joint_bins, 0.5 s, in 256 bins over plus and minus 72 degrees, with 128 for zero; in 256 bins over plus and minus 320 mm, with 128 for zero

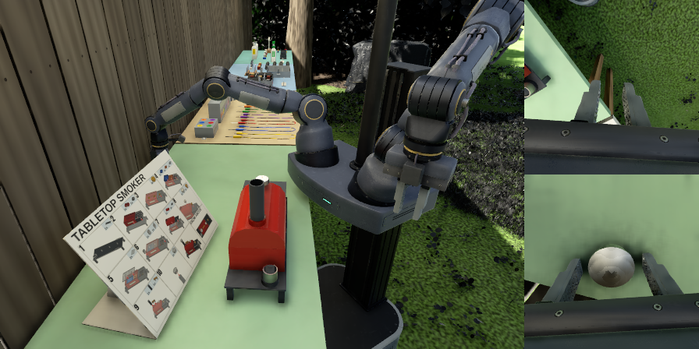R joints 21 64 -39 52 22 59 -37, 532 -543 20, 0 0 -100, 16 99 0, 72. L joints 12 -13 -12 114 -22 71 3, 273 389 298, 0 0 -100, -34 94 0, 26. Torso joints 575. Base. Camera 791 708 675, -44 -76 -48, -86 51 -1

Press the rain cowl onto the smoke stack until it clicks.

128 128 128 129 128 127 127 95 128 128 128 128 128 128 128 60 128 128 128 128
